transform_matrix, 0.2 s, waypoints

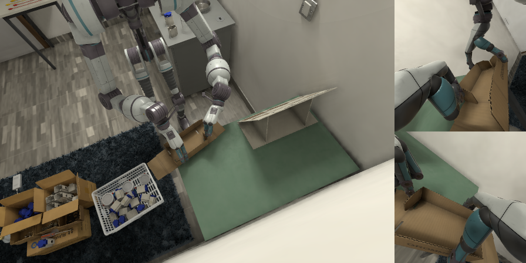R 622 -22 810, 2 0 -100, 99 11 2, 119, tips 19 -17 149, 29 135 150, 5 136 151. L 612 153 812, 43 -34 -84, -65 52 -54, 0, tips 30 -54 100, 26 -57 153, 8 -54 93. Base. Camera 1081 0 1820, -45 9 -89, 36 93 -9
right matrix: -0.112 0.993 0.023 0.622 0.994 0.112 0.003 -0.022 0.001 0.023 -1.000 0.810; gripper: 0.119; thumb: 0.019 -0.017 0.149; index: 0.029 0.135 0.150; middle: 0.005 0.136 0.151
left matrix: -0.623 -0.655 0.427 0.612 -0.782 0.524 -0.338 0.153 -0.003 -0.545 -0.839 0.812; gripper: 0.000; thumb: 0.030 -0.054 0.100; index: 0.026 -0.057 0.153; middle: 0.008 -0.054 0.093
base: 0.000 0.000 0.000

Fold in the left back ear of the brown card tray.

right matrix: -0.117 0.993 0.004 0.621 0.993 0.117 0.003 -0.021 0.002 0.004 -1.000 0.806; gripper: 0.115; thumb: 0.019 -0.010 0.150; index: 0.029 0.124 0.154; middle: 0.006 0.127 0.153
left matrix: -0.626 -0.654 0.424 0.632 -0.780 0.525 -0.342 0.124 0.001 -0.544 -0.839 0.812; thumb: 0.030 -0.055 0.100; index: 0.026 -0.061 0.154; middle: 0.008 -0.054 0.094
